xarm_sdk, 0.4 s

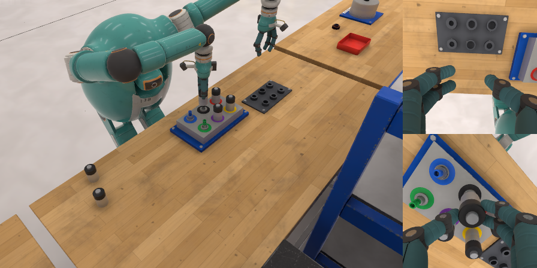R 376 69 998, -4 2 -100, -73 68 4, 25, tips 0 -21 144, 12 22 146, -12 21 146. L 419 374 1071, -1 0 -100, 3 -100 0, 40, tips 0 29 145, 12 -28 147, -12 -27 146. Base. Camera 1052 -603 1700, -52 50 -70, 71 71 -2
right.set_servo_cartesian([375.9, 69.4, 998.1, 177.8, -0.7, -133.2])
right.set_gripper_position(170)
right.move_thumb(0.0, -20.6, 144.1)
right.move_index(11.5, 22.2, 146.4)
right.move_middle(-11.5, 21.4, 146.2)
left.set_servo_cartesian([419.1, 374.0, 1070.8, -179.8, 0.4, 1.6])
left.set_gripper_position(267)
left.move_thumb(0.0, 29.2, 145.2)
left.move_index(11.5, -27.9, 146.5)
left.move_middle(-11.5, -27.1, 146.1)
base.move(0.0, 0.0, 0.0)

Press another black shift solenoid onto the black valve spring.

right.set_servo_cartesian([376.1, 69.6, 970.7, 177.7, -0.6, -133.2])
right.set_gripper_position(72)
right.move_thumb(0.0, 15.4, 124.1)
right.move_index(11.5, -10.0, 131.4)
right.move_middle(-11.5, -9.0, 132.3)
left.set_servo_cartesian([418.9, 374.4, 1071.2, -179.8, 0.3, 1.6])
left.set_gripper_position(269)
left.move_thumb(0.0, 28.9, 144.7)
left.move_index(11.5, -28.3, 146.6)
left.move_middle(-11.5, -27.5, 146.2)
base.move(-0.1, 0.2, 0.0)
